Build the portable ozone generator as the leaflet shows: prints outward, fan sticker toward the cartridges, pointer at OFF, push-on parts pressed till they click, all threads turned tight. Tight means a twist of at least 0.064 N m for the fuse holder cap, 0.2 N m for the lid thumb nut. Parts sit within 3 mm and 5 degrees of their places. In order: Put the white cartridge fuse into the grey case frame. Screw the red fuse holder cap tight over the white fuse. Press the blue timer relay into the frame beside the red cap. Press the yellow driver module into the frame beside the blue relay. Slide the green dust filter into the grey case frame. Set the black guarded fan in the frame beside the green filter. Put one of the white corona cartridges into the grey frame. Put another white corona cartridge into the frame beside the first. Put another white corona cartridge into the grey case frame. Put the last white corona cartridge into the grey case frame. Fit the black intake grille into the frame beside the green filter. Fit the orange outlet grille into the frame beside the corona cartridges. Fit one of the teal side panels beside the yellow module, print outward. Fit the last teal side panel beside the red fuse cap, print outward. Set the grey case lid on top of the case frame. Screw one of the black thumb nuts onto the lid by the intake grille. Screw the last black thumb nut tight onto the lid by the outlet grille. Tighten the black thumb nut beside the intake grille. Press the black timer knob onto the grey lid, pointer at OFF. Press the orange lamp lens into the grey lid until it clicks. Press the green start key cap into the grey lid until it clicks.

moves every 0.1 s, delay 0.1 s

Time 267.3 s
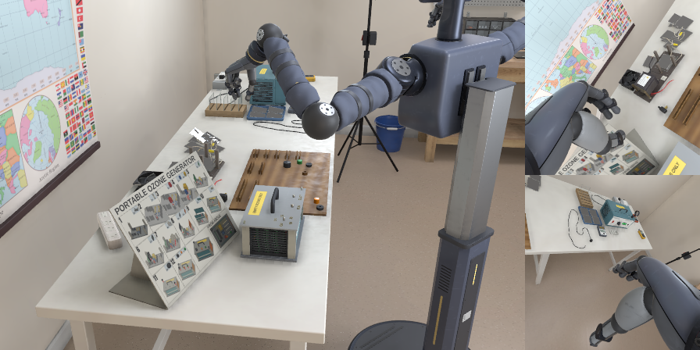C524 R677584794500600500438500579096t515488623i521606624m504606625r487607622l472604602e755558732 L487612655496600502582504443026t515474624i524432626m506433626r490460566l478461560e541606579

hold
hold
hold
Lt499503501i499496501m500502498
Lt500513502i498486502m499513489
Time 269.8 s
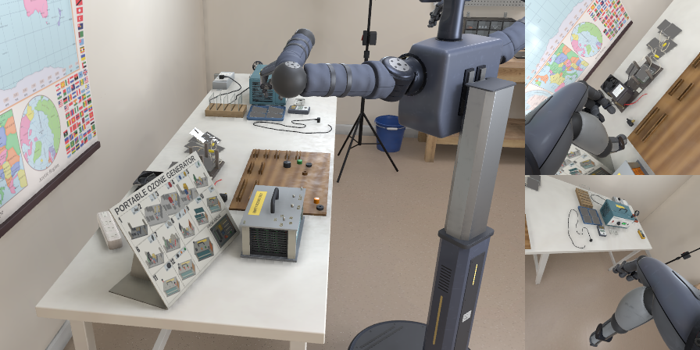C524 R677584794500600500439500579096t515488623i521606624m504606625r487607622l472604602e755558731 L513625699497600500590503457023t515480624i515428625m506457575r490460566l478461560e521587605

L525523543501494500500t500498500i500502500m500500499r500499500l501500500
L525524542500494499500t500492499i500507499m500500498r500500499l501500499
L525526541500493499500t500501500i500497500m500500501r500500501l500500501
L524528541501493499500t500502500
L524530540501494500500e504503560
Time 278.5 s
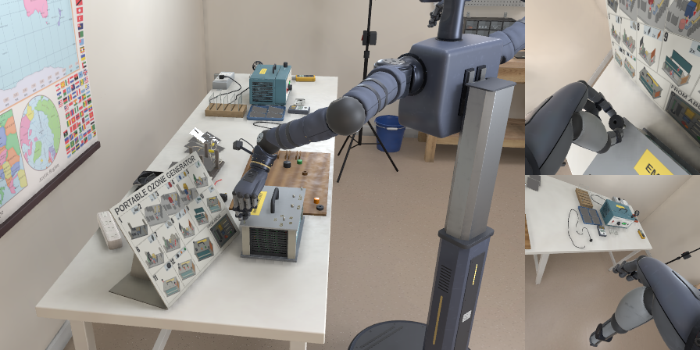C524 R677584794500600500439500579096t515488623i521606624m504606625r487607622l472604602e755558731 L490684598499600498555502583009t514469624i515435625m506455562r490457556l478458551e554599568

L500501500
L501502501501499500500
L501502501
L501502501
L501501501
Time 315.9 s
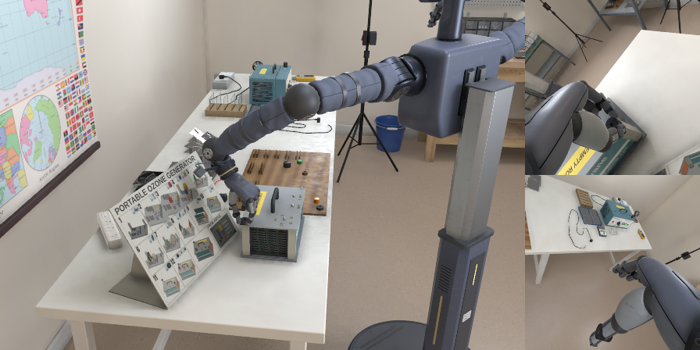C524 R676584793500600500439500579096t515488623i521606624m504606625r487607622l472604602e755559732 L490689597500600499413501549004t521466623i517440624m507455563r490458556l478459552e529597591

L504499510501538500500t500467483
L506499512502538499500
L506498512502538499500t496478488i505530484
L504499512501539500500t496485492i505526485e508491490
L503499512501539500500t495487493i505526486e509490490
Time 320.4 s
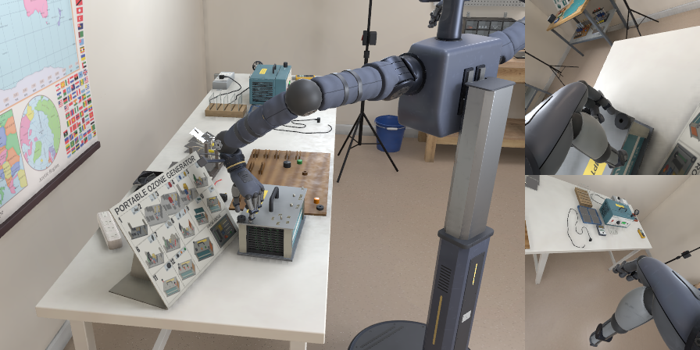C524 R677585795500600500439500579096t515488623i521606624m504606625r487607622l472604602e756559731 L491688603500600501433500574042t509499623i515428625m506456574r490460566l479461559e530595590

L503501498501483501500t504482500
L502501500500480501500t502491500
R501500501 L500501502500479500500i500498501
L499502502500487500500t501497500i499498501
L499502501t502497500
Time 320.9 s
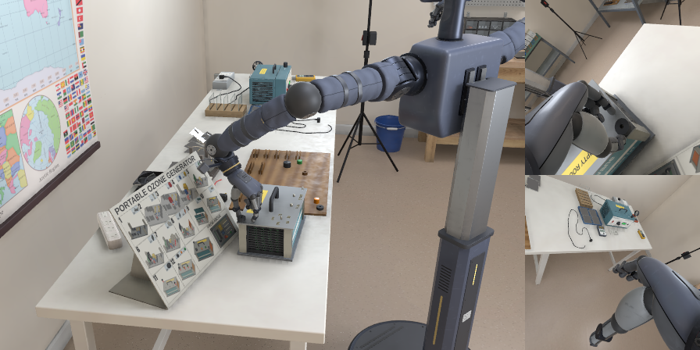C524 R677584794500600500439500579096t515488623i521606624m504606625r487607622l472604602e755559732 L491688602499600501412499547022t514480624i515429625m506456574r490460566l479461559e530596590

Lt502497500i499499500
R501500498 L500502500
Lt503497500
hold
hold
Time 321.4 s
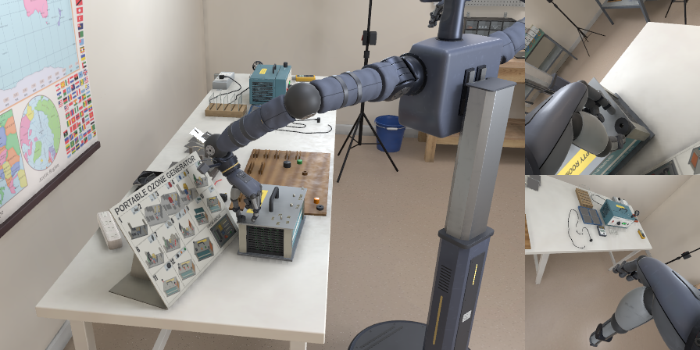C524 R677584794500600500439500579096t515488623i521606624m504606625r487607622l472604602e755559732 L491688602499600501411499546021t514478624i515428625m506456574r490460566l479461559e529597591

L497502499t503497500
L494502497
L491502496500500499500t503498500
L491502495
Lt501500500i500502500
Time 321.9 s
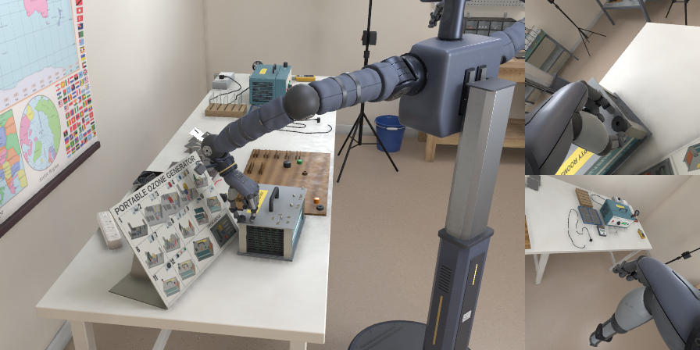C524 R677585794500600500439500579096t515488623i521606624m504606625r487607622l472604602e755559732 L489688602501600501411500545020t516476624i514427625m506456574r490460566l479461559e529598592

Lt499501500
Lt498502500i501503500
Li501504500
hold
L498501499
Li501504500
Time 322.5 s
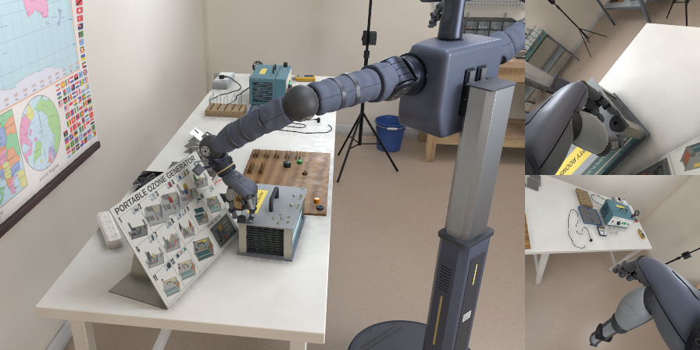C524 R677584794500600500439500579096t515488623i521606624m504606625r487607622l472604602e755559732 L488688602501600501411500545021t515478624i515427626m506456574r490460566l479461559e528599592

L498500498
hold
hold
Li499500500
L500501500
Lt500499500i499502499
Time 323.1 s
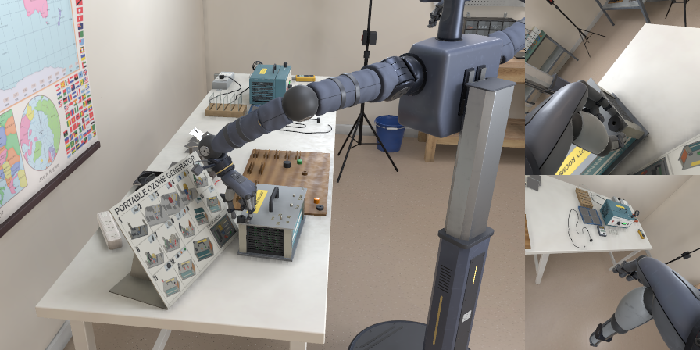C524 R677584794500600500439500579096t515488623i521606624m504606625r487607622l472604602e755559732 L488688601500600501411500546019t515478624i515431626m506456574r490460566l479461559e528599592

Lt500491500i500506500
L501500501t500488500
Li500505500
Lt500501500i501507500
Lt500490497i501511497r500499499
L501500500t502475490i504526490m501500497r500500497l501499498
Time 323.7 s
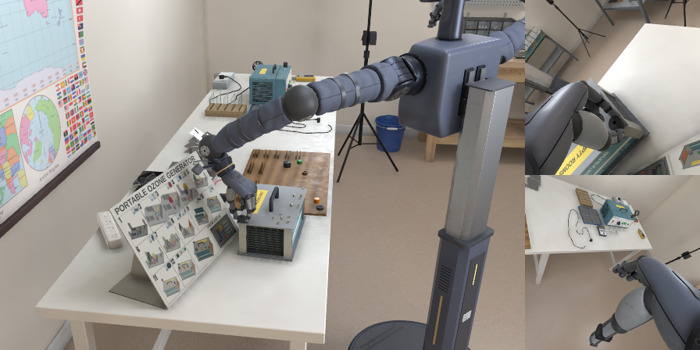C524 R677584794500600500439500579096t515488623i521606624m504606625r487607622l472604602e755559732 L488688601500600501411500546011t515471625i515435626m506456574r490460566l479461559e528599592

Lt504461481i507536480
Lt504461481m500500497r500500497l501500497
Lt505459480i508537479m500500497r500500497l500500498
Li508538479m500500497r500500497l500500498
Lm500500497r500500497l500500498
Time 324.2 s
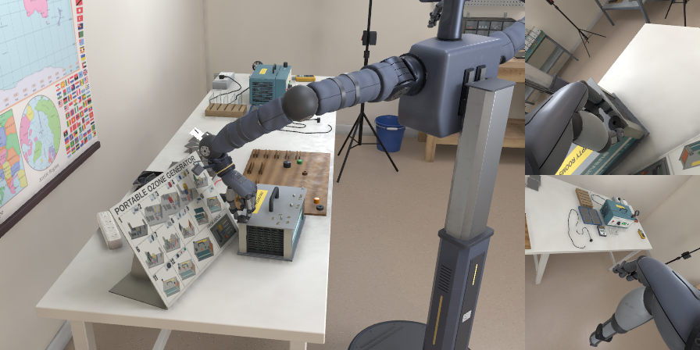C524 R677584794500600500439500579096t515488623i521606624m504606625r487607622l472604602e755559732 L488688601500600501411500546008t515470624i515438625m506456570r490460562l479461556e528599592

Lt504461482i507536481m500500497r500500497l501499498
L500499500500503500500t504464484i507533484m500500497l501499498
L500499500500512500500t504466485i506532485m500500497r500499497l500499498
L500500500500521500500t504468486i506530486m500500497l500500498
L501500500500525501500t503469488i506529487l500500498
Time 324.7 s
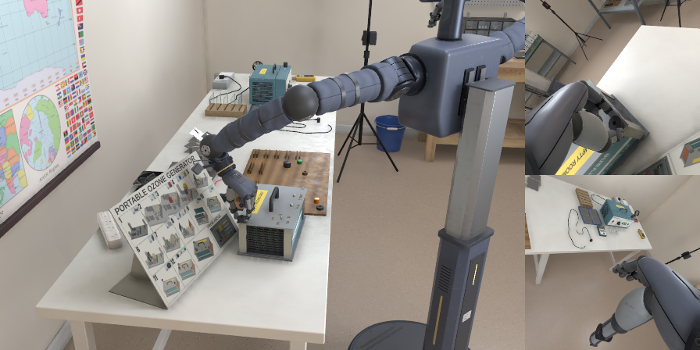C524 R677584794500600500439500579096t515488623i521606624m504606625r487607622l472604602e755559732 L488688601500600501415500553008t515470624i515438625m507456566r490460558l479459553e528598592

L501499500500523501500t503470488i506528487m500499498r500499499l500499498
L500500500500514500500i505528488l500499499
L500500500t501471488r500498499
Lt501470488
Lt502469487i505530486
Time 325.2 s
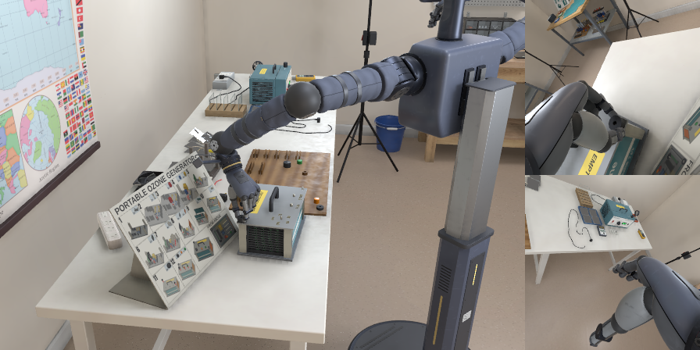C524 R677584794500600500439500579096t515488623i521606624m504606625r487607622l472604602e755559732 L488688601500600501435499576009t517470624i516437626m507455563r490458556l478459551e530596590

L500500499500502500500
L501500499500511500500
L501499500500519500500t504468487i506531486r499499500
L501499500500523500500t503468487
L501499499500521500500
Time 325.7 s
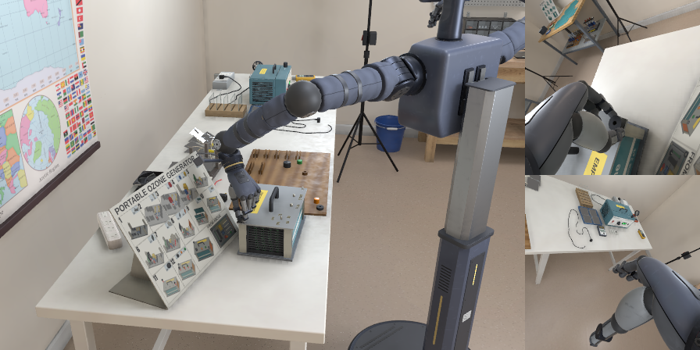C524 R677584794500600500439500579096t515488623i521606624m504606625r487607622l472604602e755559732 L488688601500600501447500585009t516470624i515438625m507455563r490457556l478459551e530595589

L501500499500513500500t501468487
hold
hold
L501499499500509500500t501469487i506529486
L501499499500519500500
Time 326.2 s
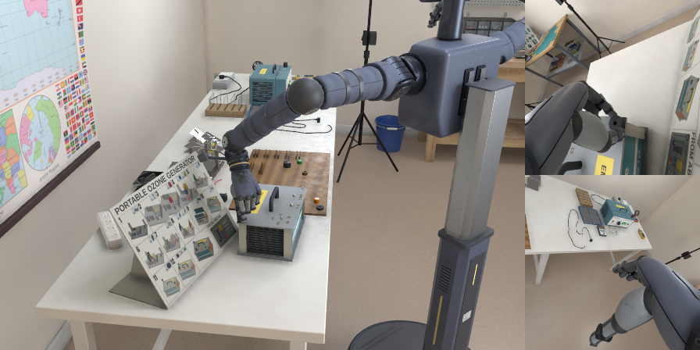C524 R677584794500600500439500579096t515488623i521606624m504606625r487607622l472604602e755559732 L488688601501600501466500594009t517470624i515438625m507455563r490457556l478459551e531593588

L501500499500523500500
L501499500500522500500t501467486i506530486
L501499500500514500500t501466485i506531485e505496494
hold
hold
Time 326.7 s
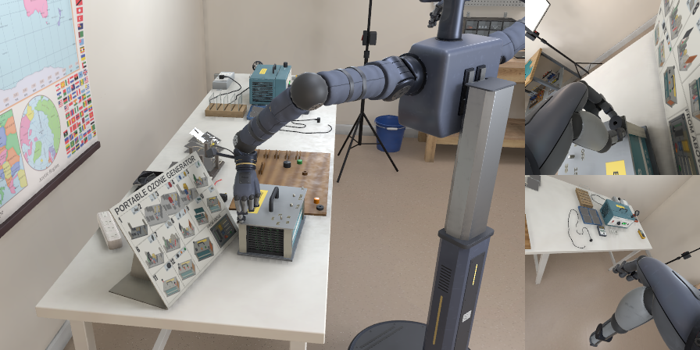C524 R677584794500600500439500579096t515488623i521606624m504606625r487607622l472604602e755559732 L488688601501600501499500600009t517470624i515438625m507455563r490457556l478459551e534589586

hold
L501499499500515501500
L501499499500529501500
L502499499500522500500
L501499499500508500500
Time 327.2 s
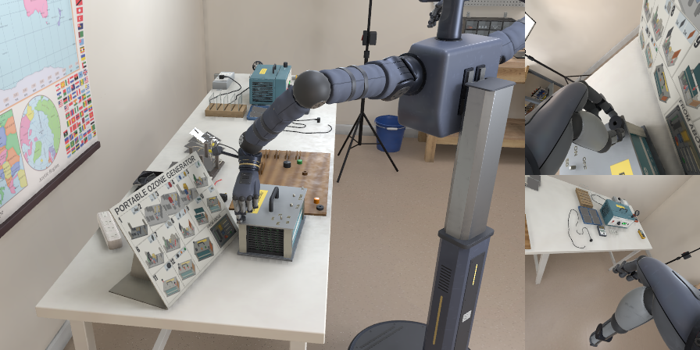C524 R677584794500600500439500579096t515488623i521606624m504606625r487607622l472604602e755559732 L488688601500600500520499598009t516470624i516438625m507455563r490457556l478459551e536586584

hold
hold
L501499499500509500500
L501499499500518500500
L501499499500521500500
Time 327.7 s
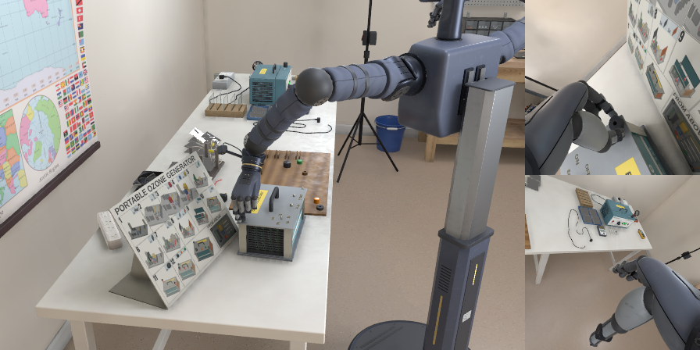C524 R677584794500600500439500579096t515488623i521606624m504606625r487607622l472604602e755559732 L488688601501600500532499595009t516470624i516438625m507455563r490457556l478459551e536585583

L501499499500519500500
L501499499500512500500
L501499499500505500500
hold
hold
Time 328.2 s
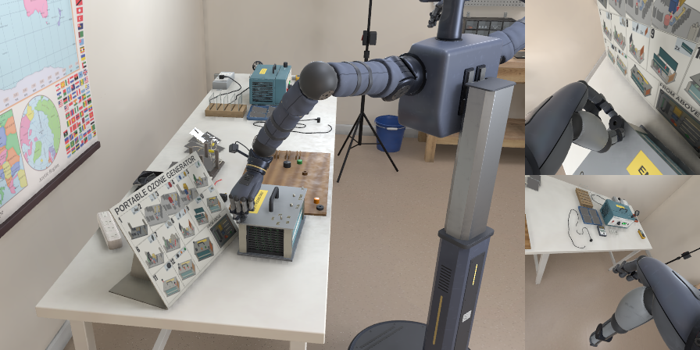C524 R677584794500600500439500579096t515488623i521606624m504606625r487607622l472604602e755559732 L488688601501600500555499583009t516470624i516438625m507455563r490457556l478459551e539581582

L501499499500509500500
L501499499500517500500
L501499499500521500500
L501499499500520500500
L502499499500513500500
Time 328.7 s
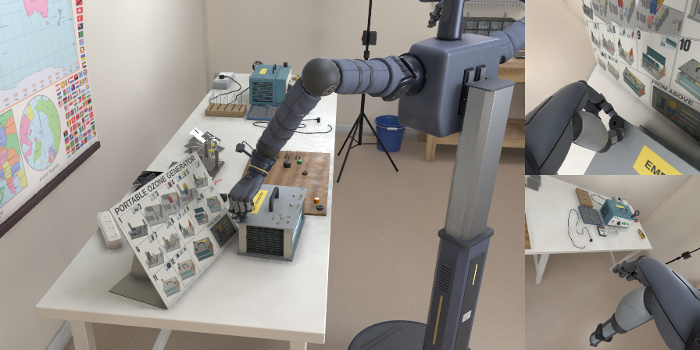C524 R677584794500600500439500579096t515488623i521606624m504606625r487607622l472604602e755559732 L488688601501600500571499570009t516470624i516438625m507455563r490457556l478459551e540578581

hold
hold
hold
L501499498500515501500e506495496
L501499498500528501500
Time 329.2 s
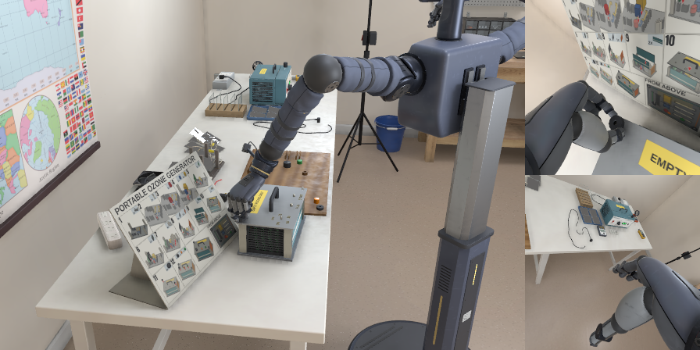C524 R677584794500600500439500579096t515488623i521606624m504606625r487607622l472604602e755559732 L488688601501600500578499562008t516470624i516438625m507455563r490457556l478459551e541576580

L501499498500522500500
hold
hold
hold
Lt500474490i504525489
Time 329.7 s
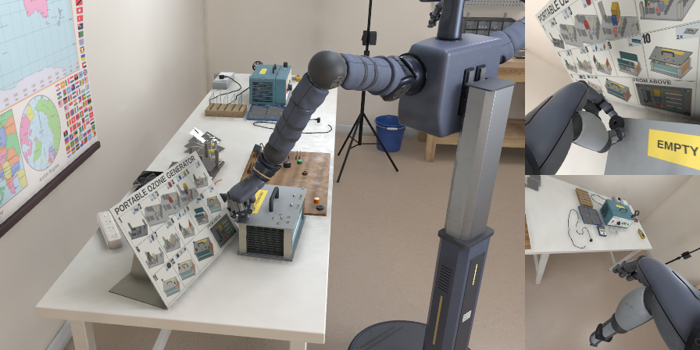C524 R677584794500600500439500579096t515488623i521606624m504606625r487607622l472604602e756559732 L488688601501600500592500538008t516470624i516438625m507455563r490457556l478459551e544574579

Lt500491498i501509498
Lt500501500i499499500
Lt501502500i498498500
Lt500503500i499497500
Lt500504500i500497500
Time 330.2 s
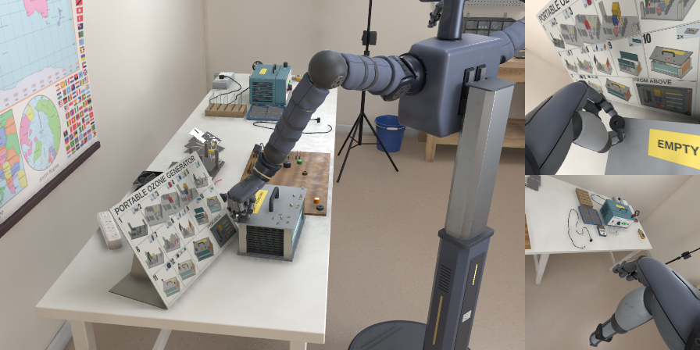C524 R677584794500600500439500579096t515488623i521606624m504606625r487607622l472604602e756559732 L488688601501600500592500538012t516472625i516435626m507455563r490457556l478459551e544573579

Lt499508499i499492499m500501505r500502503l500500503
Lt499506500i499494500m500501506r500501503l500501503
Li499496500m500500506r500502506l501502506
Lm500500506r500501503
L500500501500499500500t499499500m500500505r500500502l500500503
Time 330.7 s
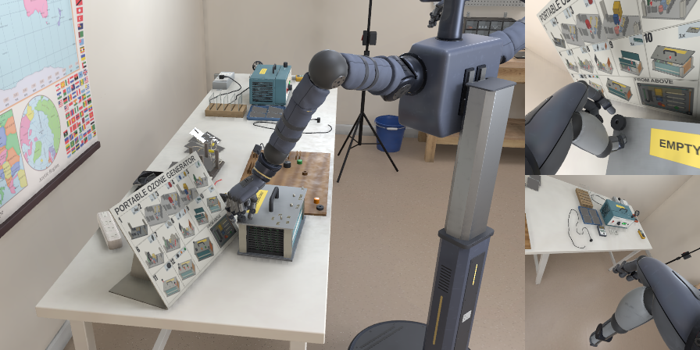C524 R677584794500600500439500579096t515488623i521606624m504606625r487607622l472604602e755559732 L488688601501600500592500538023t516479624i515428626m507456568r490458560l478460554e544573579

L500500501500490500500m500501504r500500502l500500502
L500500500500478500500m499500502l500500502
L500500500500465500500r500500502l501501502
L499500501500455500500m500500501r500500502
L499500502500451500500m500500501
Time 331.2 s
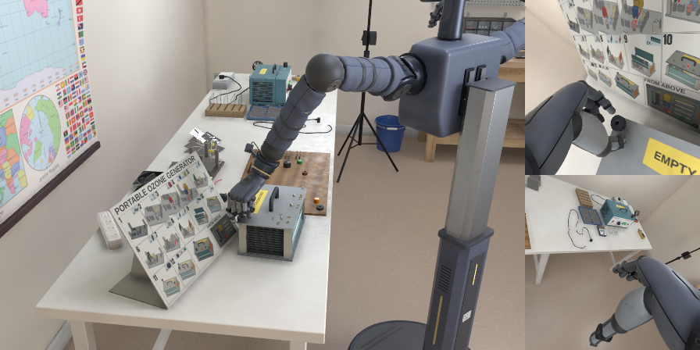C524 R677584794500600500439500579096t515488623i521606624m504606625r487607622l472604602e756559732 L488688601500600500576500564022t515479624i515428626m506456573r490459564l478461559e541577580

L499500501500450500500
L500500500500450499500r500501501
L500500500500450499500
L500500500500449500500r500501501
L500500500500449500500
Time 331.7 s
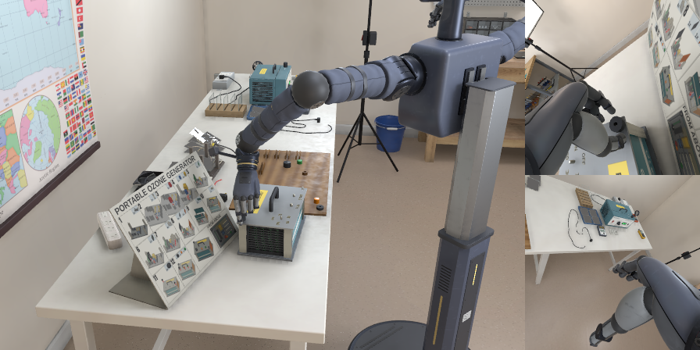C524 R677584794500600500439500579096t515488623i521606624m504606625r487607622l472604602e756559732 L488688601500600501495499600021t515479624i515427626m506457574r490460565l479461559e533589586

L500500500500450499500
L500500500500451499500
L500500500500451500500
L500500500500450500500
L500500500500450500500
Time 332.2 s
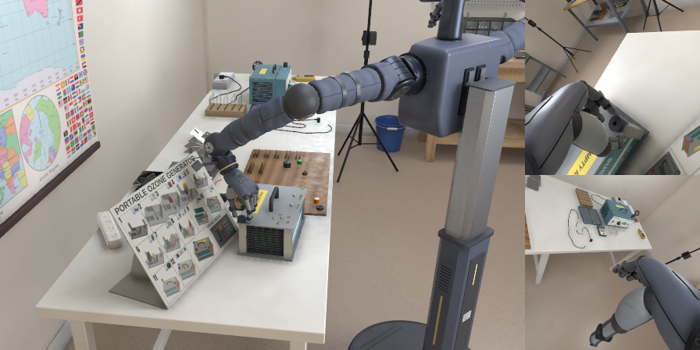C524 R677584794500600500439500579096t515488623i521606624m504606625r487607622l472604602e756559732 L488688601500600501416499555021t515479624i515427626m506457574r490460566l479461559e529598592

L500500500500450500500
L501500500500451500500
L501500499501451500500
L500500499501450500500
L500499499500450501500
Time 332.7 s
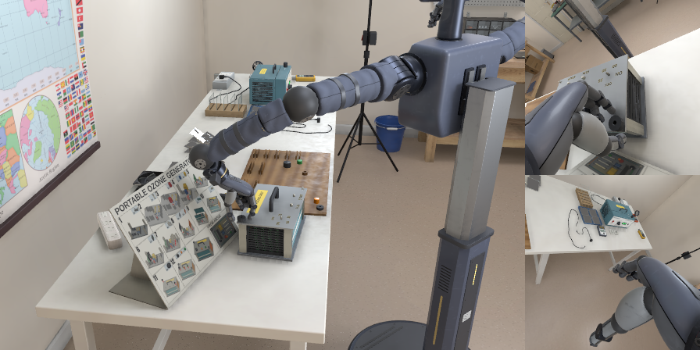C524 R677584794500600500439500579096t515488623i521606624m504606625r487607622l472604602e756559732 L488688601500600500406500465021t515479624i515427626m506457574r490460566l479461559e529599592

Re500500499 L501499500500450501500e512478484
L501500500500450500500
L501500500501450500500
L501500499500450501500
L501499499500450501500
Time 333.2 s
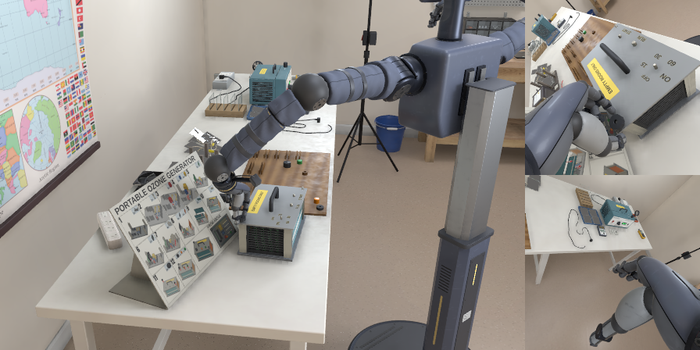C524 R677584794500600500439500579096t515488623i521606624m504606625r487607622l472604602e755559732 L487688601500600500472500404021t515479624i515428626m506457574r490460566l479461559e535588585

L502499500500450501500
L502500500500450501500e523479484
L502500500500452500500
L502500500500461500500
L502500500500472500500
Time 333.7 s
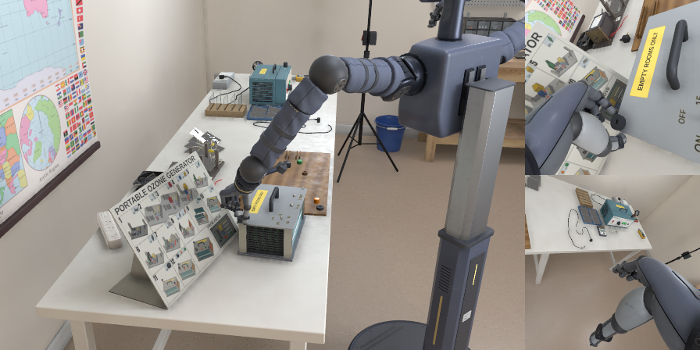C524 R677584794500600500439500579096t515488623i521606624m504606625r487607622l472604602e755559732 L487688601500600500560500420021t515479624i515428626m506457574r490460566l479461559e545576577

L501500500500485501500
hold
hold
L500500501500500500500
hold
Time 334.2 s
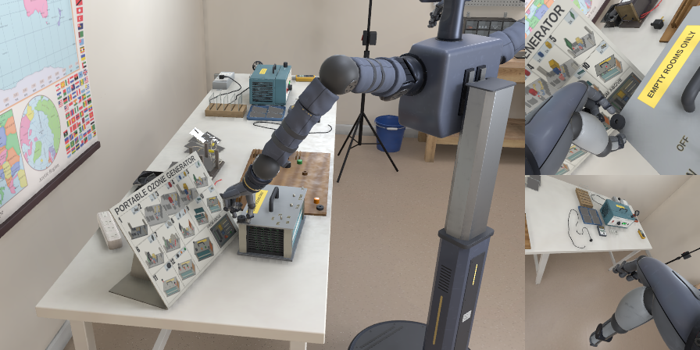C524 R677584794500600500439500579096t515488623i521606624m504606625r487607622l472604602e755559732 L488688601500600500579500439021t515479624i515428626m506457574r490460566l479461559e550575574

hold
Lt500496500i500506500
Lt500488500i500513500
L500501500t500488500
Lt501494499i501507498
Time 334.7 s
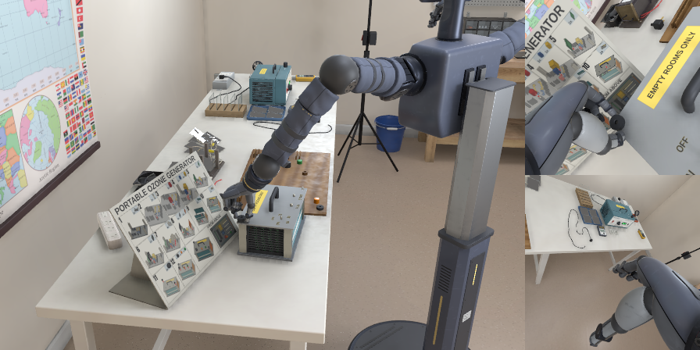C524 R677584794500600500439500579096t515488623i521606624m504606625r487607622l472604602e755559732 L488688601500600500579500439012t515472625i515435626m506457574r490460566l479461559e550575574

Lt502483494i503518493m500500498r500499498l500499498
Lt504470487i506531485m500500497r500500497l501500497
Lt504464483i507537481
Lt504463482i507537480m500500497r500500497l501500497
Lt505462481i508538479m500500497r500500497
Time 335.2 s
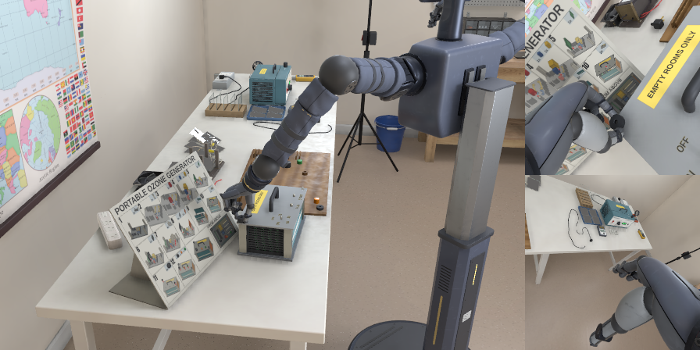C524 R677584794500600500439500579096t515488623i521606624m504606625r487607622l472604602e755559732 L488688601500600500579500439008t515469624i516437625m506456572r490460563l479461557e550575574

Li507539479m500500497l500500498
Lm500500497r500500497l500500498
Lm500500497l500499498
hold
Lm500500497r500499498l500499498
hold
L500500500500503500500m500500497r500499498l500499498
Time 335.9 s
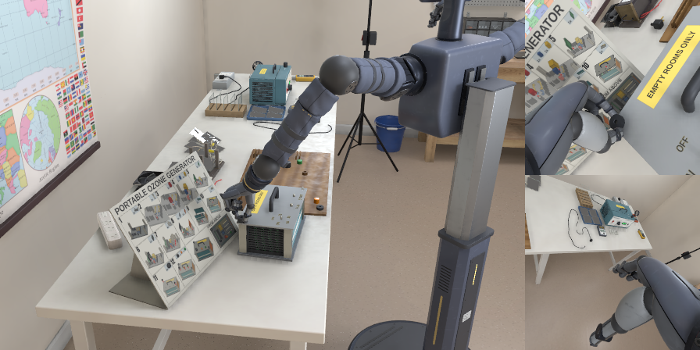C524 R677584794500600500439500579096t515488623i521606624m504606625r487607622l472604602e755559732 L488688601500600500579500439007t514469624i516436625m506456566r490460559l479460553e550575574

L500500501500515500500
L500500501500528500500
L500500501500534499500m500499499r499499499l500499500
L500500501500535499500
R500500501 L501500501500535500500
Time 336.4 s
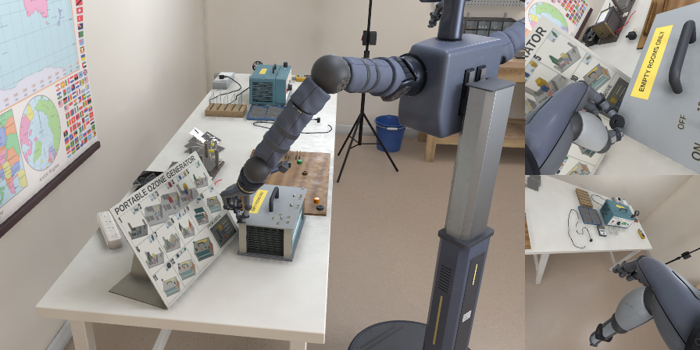C524 R677584794500600500439500579096t515488623i521606624m504606625r487607622l472604602e755559732 L488688601500600500554500416007t515469624i516436625m506456563r490459557l478459551e544576578

L501500500500532500500
L501500500500520500500
hold
hold
L501499500500515500500
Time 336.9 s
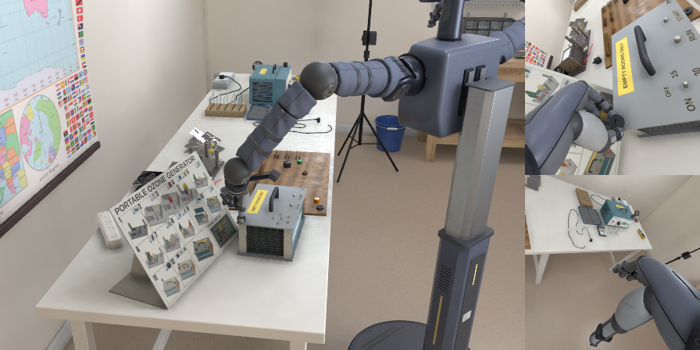C524 R677584794500600500439500579096t515488623i521606624m504606625r487607622l472604602e755559732 L487688601499600500513500401008t515469624i516436625m506455563r489458556l478458551e539581581

L501500501500529500500
L501500501499535499500
L501499501499535499500
L501500500500535500500
L502500500500533500500
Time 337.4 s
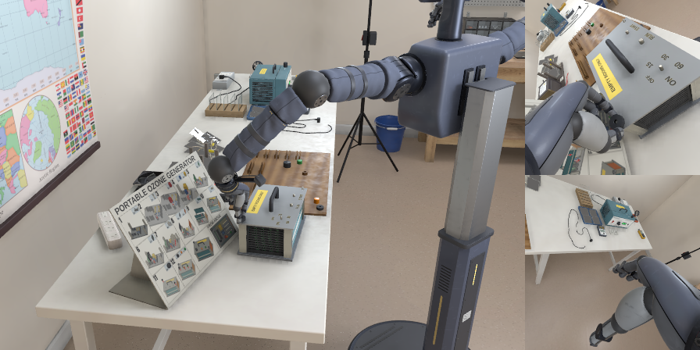C524 R676584794500600500439500579096t515488623i521606624m504606625r487607622l472604602e755559732 L487688602500600500467500406008t515469624i515436625m506455563r489458556l478458551e534588585

L502499500500521500500
hold
hold
hold
L502500499499511500500
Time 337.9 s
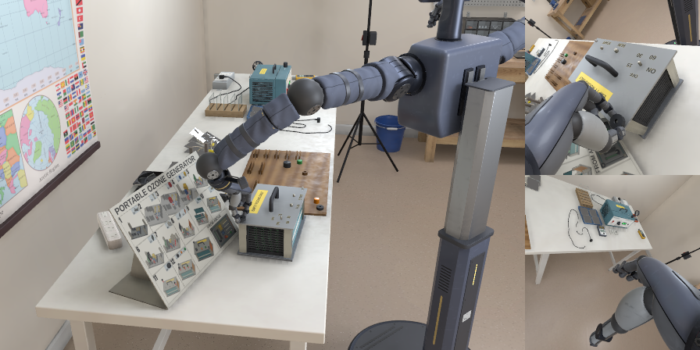C524 R676584794500600500439500579096t515488623i521606624m504606625r487607622l472604602e755559732 L487688602499600501439500421008t518469624i515436625m506455563r489458556l478458551e531593588

L502500499499521500500
L502499499500525500500
L502499499500524500500
L503500498499516500500t499463481r500499500
hold
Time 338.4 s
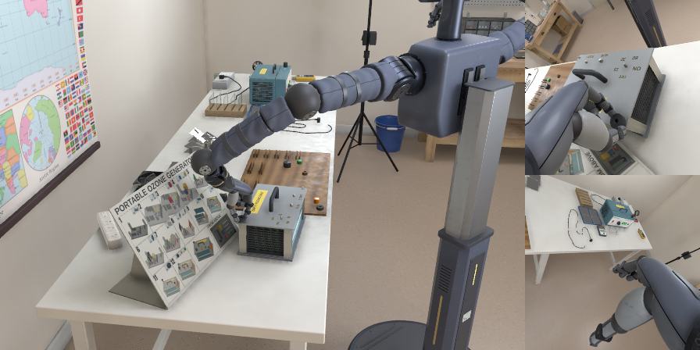C524 R676584795500600500439500579096t515488623i521606624m504606625r487607622l472604602e755559732 L487688602499600501417500445008t521469624i515436625m506455563r489458556l478458551e530597590

hold
hold
L502499498500511500500t496463482
L503499498500520500500
L503499497499515500500
